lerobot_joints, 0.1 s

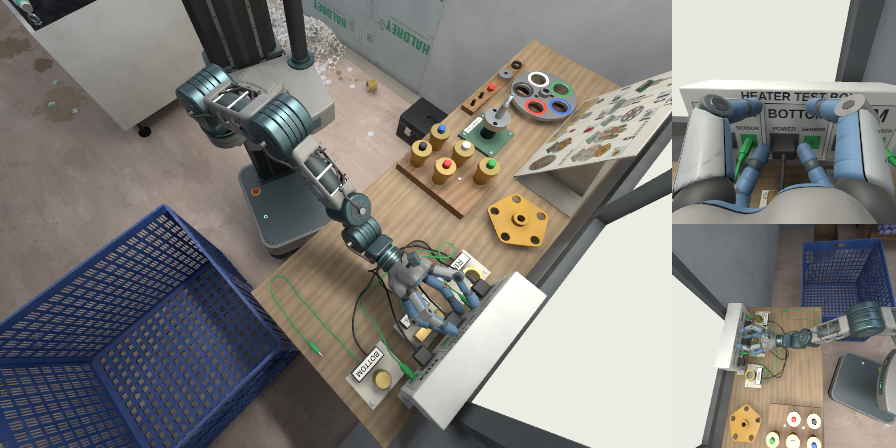R joints 53 -79 64 75 8 -48 140, 826 161 165, 93 36 -1, 25 -67 -70, 71, tips 0 -51 157, 51 0 158, 0 40 154, -39 0 154. Torso joints 568. Base. Camera 798 -79 834, -36 14 -92, 41 91 -2
{"j1.pos": 52.7, "j2.pos": -79.1, "j3.pos": 64.3, "j4.pos": 74.8, "j5.pos": 7.8, "j6.pos": -48.2, "j7.pos": 140.2, "grip.pos": 44, "thumb_x.pos": 0.0, "thumb_y.pos": -50.6, "thumb_z.pos": 157.5, "index_x.pos": 50.8, "index_y.pos": 0.0, "index_z.pos": 157.6, "middle_x.pos": 0.0, "middle_y.pos": 39.5, "middle_z.pos": 154.3, "ring_x.pos": -39.2, "ring_y.pos": 0.0, "ring_z.pos": 154.0, "t1.pos": 568.2, "forward.pos": 0.0, "left.pos": 0.0, "turn_left.pos": 0.0}

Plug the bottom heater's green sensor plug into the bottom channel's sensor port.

{"j1.pos": 52.7, "j2.pos": -79.1, "j3.pos": 64.3, "j4.pos": 74.8, "j5.pos": 7.8, "j6.pos": -48.1, "j7.pos": 140.1, "grip.pos": 50, "thumb_x.pos": 0.0, "thumb_y.pos": -50.7, "thumb_z.pos": 157.4, "index_x.pos": 50.9, "index_y.pos": 0.0, "index_z.pos": 157.6, "middle_x.pos": 0.0, "middle_y.pos": 49.6, "middle_z.pos": 157.3, "ring_x.pos": -49.8, "ring_y.pos": 0.0, "ring_z.pos": 157.1, "t1.pos": 568.1, "forward.pos": 0.2, "left.pos": 0.0, "turn_left.pos": 0.0}
